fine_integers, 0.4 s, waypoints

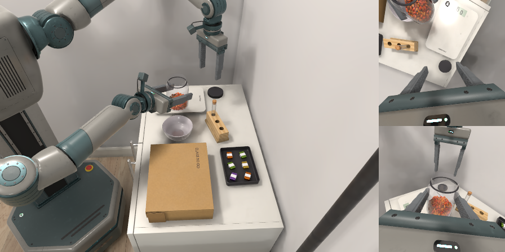R 424 487 142, -4 94 -34, 100 5 0, 80. L 425 662 151, 1 1 -100, -98 21 -1, 92. Camera 988 -70 765, -48 51 -71, 74 68 0
42389,48723,14247,-14234,-14899,-9917,8046,42536,66226,15098,-19651,24398,5,9231

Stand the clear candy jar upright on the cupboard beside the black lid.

42392,48724,14277,-14231,-14899,-9930,7035,42372,57936,21970,-19253,24843,-29,9231
